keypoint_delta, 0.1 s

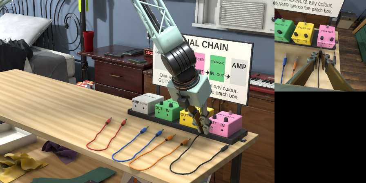R 248 570 1433, 34 84 42, 77 0 -63, 12. Camera 640, 0 29 96, 100 -1 0

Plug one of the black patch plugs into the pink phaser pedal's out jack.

R505500507509500491490500507
